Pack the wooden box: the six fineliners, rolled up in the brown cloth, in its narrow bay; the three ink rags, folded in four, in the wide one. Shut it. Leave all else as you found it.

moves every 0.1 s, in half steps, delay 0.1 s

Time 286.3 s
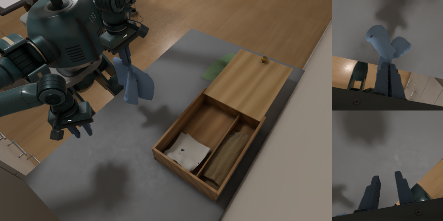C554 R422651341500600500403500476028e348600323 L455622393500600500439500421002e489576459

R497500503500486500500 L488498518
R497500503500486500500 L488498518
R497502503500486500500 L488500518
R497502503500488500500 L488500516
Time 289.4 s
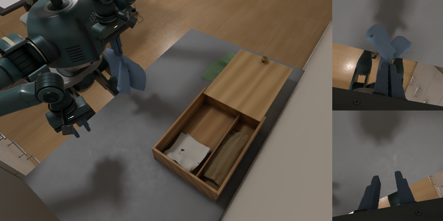C554 R420651343500600500419500442028e347602322 L446625407500600500439500420002e491574467

L500532504
L500532504
L500532504
L501532502
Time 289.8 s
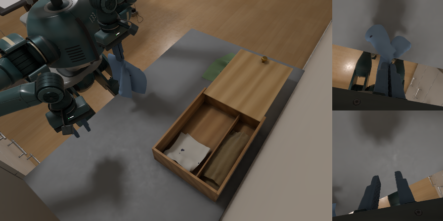C554 R420651343500600500419500442028e347602322 L446632408500600500439500420002e493576467

L504530498
L510526493500502500500
L515522489
L519516483500502500500
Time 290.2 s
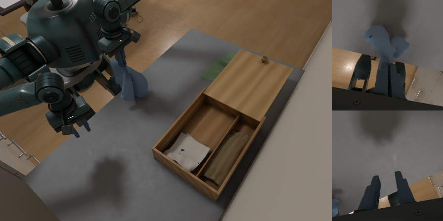C554 R419651343500600500419500442028e347602322 L447638408500600500439500421002e495579466

L522514480500504500500
L522514480
L522512481499502498500
L522512481499504498500e502504495
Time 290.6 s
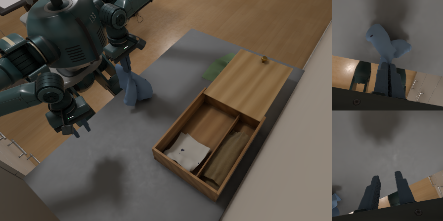C554 R420652343500600500419500442028e347602322 L451642404499600501437500422002e496582464

L522516480e501506493
L520518480500502500500
L520518480500504500500
L520516480
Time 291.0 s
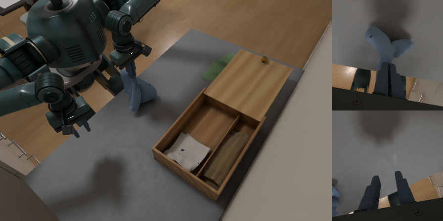C554 R419652343500600500419500442028e347602322 L456645400500600500436500423002e496584462

L520516480498502501500
L520518480500504500500
L522518481
L521518482499502498500
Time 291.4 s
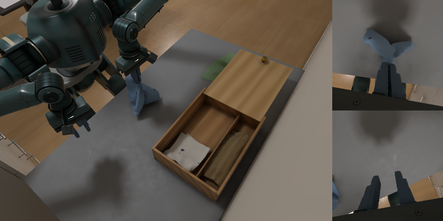C554 R420651343500600500419500442028e347602322 L460649395500600500434500425002e497587460

L521516482497502499500
L521518482
L520520480500502500500
L518520481
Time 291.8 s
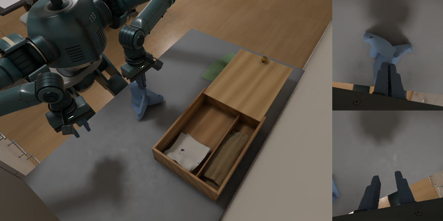C554 R419651344500600500419500442028e347602322 L465653391500600500433500426002e498590458

L519520483500502500500
L519522483500502500500
L519522483500502500500
L519520483
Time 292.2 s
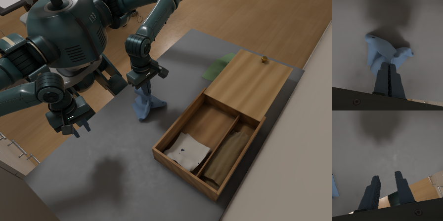C554 R420651344500600500419500442028e347602322 L469657387500600500432500427002e498593456

L519520483500502500500
L519520483
L519522483
L519522483499502498500
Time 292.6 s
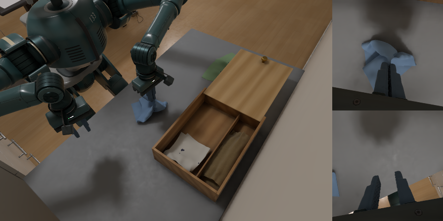C554 R420651343500600500419500442028e347602322 L473662383500600500431500428002e498597453

L517520484
L519520483
L519520483
L519522483
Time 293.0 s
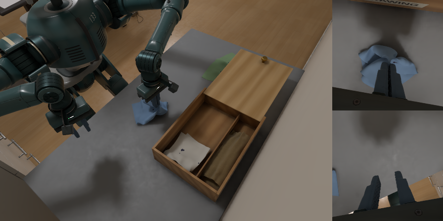C554 R419651343500600500419500442028e347602322 L477666380500600500430500428002e498600451

L519522483
L521520482
L519520483500502500500
L519520483
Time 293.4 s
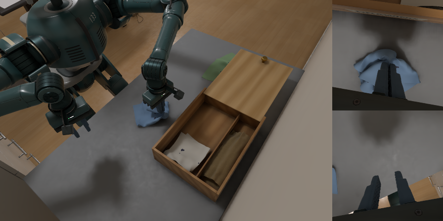C554 R420651343500600500419500442028e347602322 L481671376500600500430500428002e498603448

L519520483
L518518486
L514516487
L510512489
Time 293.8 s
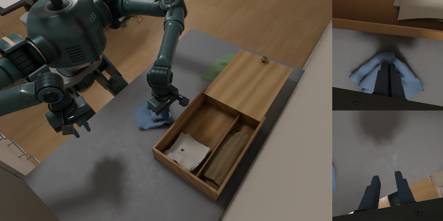C554 R420652343500600500419500442028e347602322 L485675372500600500430500429002e497607445

L506508493
L503502497
L502500499
hold
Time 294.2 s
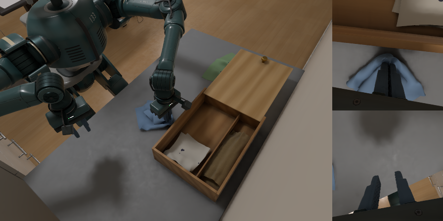C554 R420651343500600500419500442028e347602322 L487677371500600500430500429002e496608444

hold
L500498500500500500526
L500494500
L500492500
L500492500
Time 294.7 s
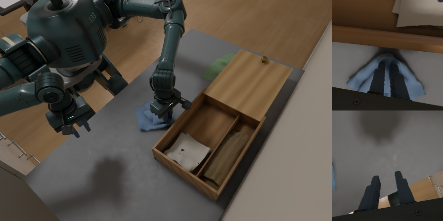C554 R420652343500600500419500442028e347602322 L487676371500600500430500429015e496608444

hold
hold
hold
R508504508500496500497 L501488502
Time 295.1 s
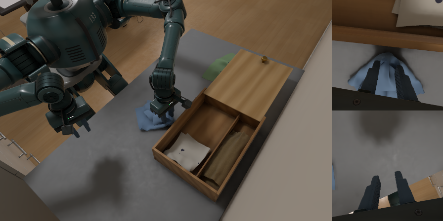C554 R420651343500600500419500442028e347602322 L487675371500600500430500429028e496608444

R519510518500492500500 L502474504
R530516528500490500500 L503460507
R538518536498488501500e549480498 L505452511
R539518539500486500500 L506458524
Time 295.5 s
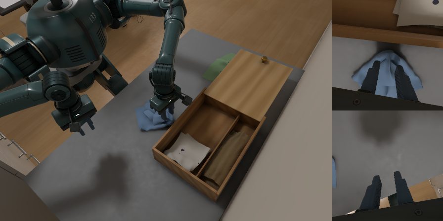C554 R423654347500600500422500438025e352601322 L487670372500600500430500429028e496605445

R540518541500486500500 L506472539
R540518541500486500500 L508484549501502502500
R540518541500486500500 L509490555501504502500
R540518541500486500500 L509492560e520486555
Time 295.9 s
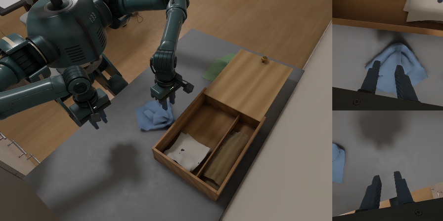C554 R432658356499600500429499430025e364598322 L489663379500600500429500429028e500601453

R540518541499488498500 L509494560500502500500e516482556
R540518541501488497500 L507494560500502500500e516490556
R540520541502486499500 L505498561500504500500e514494557
R540520541500486500500 L504500559e512496558
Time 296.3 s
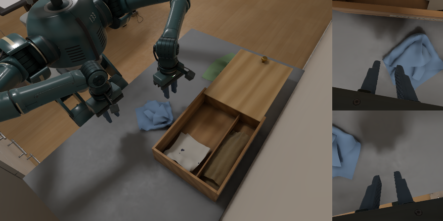C554 R440662365500600500436500423025e377597324 L490662392500600500428500431028e504598465

R538522542500486500500 L503502560503504501500
R538520540500486500500 L501502561503504501500
R538522540500486500500 L501502561
R536524543499486498500 L503502560500502500500
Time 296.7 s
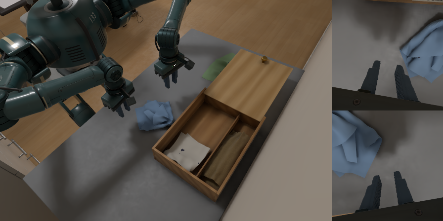C554 R449666374499600500445499417025e391598328 L491662405500600500426500433028e506598478

R535526539501488497500 L504504557500504500500
R529526531502492499500e540506522 L501504552
R522526525500494500500e531506517 L502504543
R514520518500494500500 L503506531
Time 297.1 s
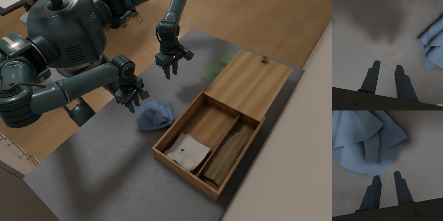C554 R456672382500600500452500412025e401600332 L491663418500600500424500434028e507599491

R510516513 L503508521
R505510507 L500504511
hold
L500500500
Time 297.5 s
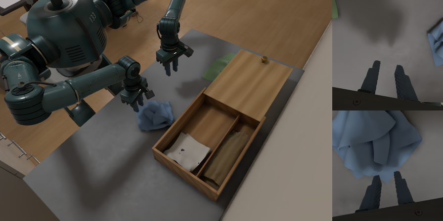C554 R459675386499600500454500411025e405602334 L492664422500600500424500434028e507600496

hold
R500502500
R501514502499502498500
R500526504499504498500
R498530505500506500500
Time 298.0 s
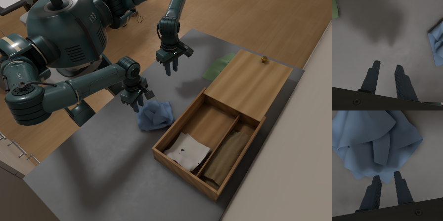C554 R458677386500600500454500411025e406603334 L492664423500600500425500434028e507600495

R498528505
R500518504500504500500
R501506502
L500500500500502500500
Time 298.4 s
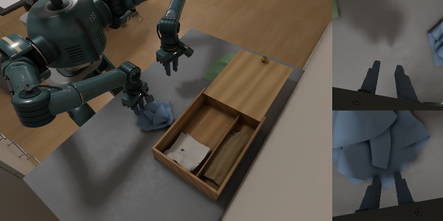C554 R458682387500600500451500413025e407605335 L492664422500600500425500434028e507600495

hold
hold
hold
R500502500
R500506500
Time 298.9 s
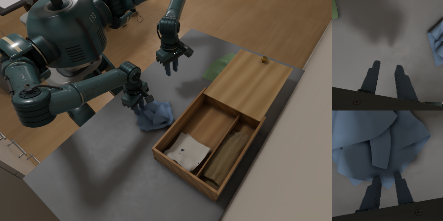C554 R458682387500600500451500413025e407605335 L492664422500600500424500435028e507600495

R500508500
R500508500
R500506500
R500506500
